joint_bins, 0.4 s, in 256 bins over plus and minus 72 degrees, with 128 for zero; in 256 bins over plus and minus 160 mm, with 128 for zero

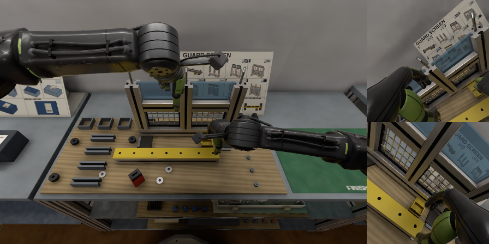R joints 66 44 -85 125 32 -80 78, 442 -110 123, 2 2 -100, 99 10 3, 57, tips 15 11 124, 23 83 125, 6 83 125, -10 40 66, -21 39 60. L joints 103 24 -90 111 66 -86 85, 477 16 303, 2 -2 -100, -100 5 -2, 59, tips 15 -10 124, 24 -83 126, 7 -84 126, -10 -40 66, -21 -39 60. Torso joints 460. Base. Head 0 49. Camera 102 -1 626, 66 0 -75, 0 -100 0

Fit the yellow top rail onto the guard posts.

123 120 125 122 122 122 137 154 128 128 128 128 128 128 128 128 128 128 128 128 128 128 128 118 150 117 146 113 137 129 156 128 128 128 128 128 128 128 128 128 128 128 128 128 128 128 128 128 128 128 128 128
